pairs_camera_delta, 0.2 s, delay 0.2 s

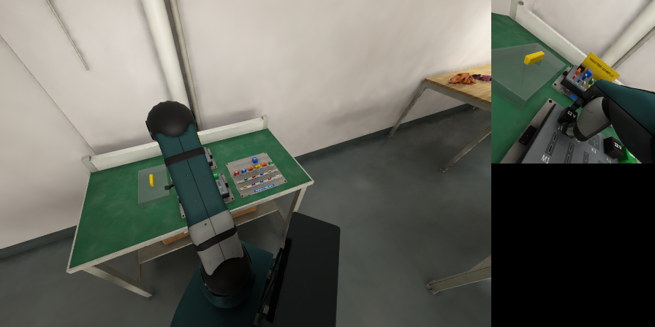R -306 109 933, -13 68 72, -34 -72 61, 16, tips 15 26 124, 15 69 125, 7 45 63. Base. Head -68 46. Camera 1618, 0 -69 -72

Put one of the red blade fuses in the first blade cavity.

position x=+0 y=-5 z=-4 grip=+6 thumb thumb_x=+0 thumb_y=-6 thumb_z=+0 index index_x=+0 index_y=+4 index_z=+0 middle middle_x=+0 middle_y=-2 middle_z=+10 | base forward=+0 left=+0 turn_left=+0.0 | head pan=+0.1 tilt=+0.0
